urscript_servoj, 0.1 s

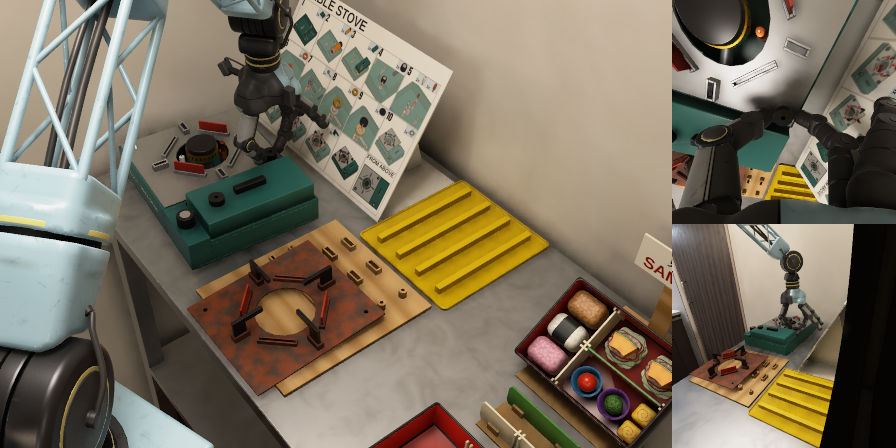R joints -23 50 -2 85 1 45 26, 775 286 96, 1 -1 -100, 100 -9 1, 27, tips 0 -27 175, 30 118 163, 0 23 178, -30 116 164. Torso joints 589. Camera -116 -457 969, 61 41 -68, 56 -83 1
servoj([-0.4053, 0.8732, -0.0329, 1.4806, 0.0215, 0.7814, 0.4621])
rq_move(210)
set_thumb([0.000, -0.027, 0.175])
set_index([0.030, 0.118, 0.163])
set_middle([0.000, 0.023, 0.178])
set_ring([-0.030, 0.116, 0.164])
set_torso([0.589])

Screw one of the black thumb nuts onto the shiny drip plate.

servoj([-0.3984, 0.8748, -0.0217, 1.4782, 0.0067, 0.7858, 0.4156])
rq_move(243)
set_thumb([0.000, -0.019, 0.173])
set_index([0.030, 0.116, 0.164])
set_middle([0.000, 0.012, 0.174])
